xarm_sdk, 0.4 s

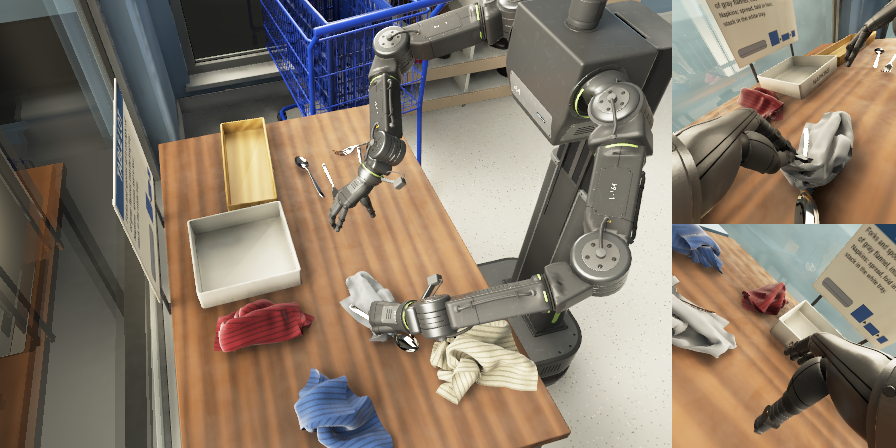R 550 23 903, -1 9 -100, 98 18 1, 81, tips 12 -11 103, 17 88 105, 3 90 105, -11 90 102, -23 87 86. L 557 299 892, -16 -39 -90, -91 42 -2, 0, tips 13 -37 103, 18 -42 105, 4 -39 106, -11 -38 102, -23 -39 91. Base. Camera 789 919 1906, -14 -66 -74, -97 24 -3
right.set_servo_cartesian([549.8, 23.3, 903.1, 179.6, -5.0, 100.3])
right.set_gripper_position(850)
right.move_thumb(12.4, -10.6, 103.1)
right.move_index(17.3, 88.1, 104.6)
right.move_middle(3.1, 89.8, 105.5)
right.move_ring(-10.8, 89.5, 102.1)
right.move_little(-23.2, 87.2, 86.1)
left.set_servo_cartesian([557.0, 299.0, 891.8, -178.9, -25.2, -115.2])
left.set_gripper_position(0)
left.move_thumb(12.5, -37.2, 103.3)
left.move_index(18.1, -41.8, 105.4)
left.move_middle(3.8, -38.9, 106.1)
left.move_ring(-10.7, -38.1, 102.3)
left.move_little(-22.8, -39.0, 91.1)
base.move(0.0, 0.0, 0.0)

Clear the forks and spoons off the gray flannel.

right.set_servo_cartesian([555.1, 41.5, 894.5, 179.8, -3.9, 99.3])
right.set_gripper_position(770)
right.move_thumb(12.4, -2.6, 105.1)
right.move_index(17.3, 81.5, 105.4)
right.move_middle(3.2, 83.0, 105.4)
right.move_ring(-10.8, 82.7, 102.2)
right.move_little(-23.2, 84.1, 88.2)
left.set_servo_cartesian([557.0, 299.0, 891.8, -178.9, -25.1, -115.2])
left.move_thumb(14.8, -51.8, 97.1)
left.move_index(16.1, -29.0, 99.9)
left.move_middle(4.3, -32.0, 102.2)
left.move_ring(-10.6, -38.7, 102.1)
left.move_little(-22.6, -38.9, 91.3)
base.move(0.0, -0.1, 0.0)
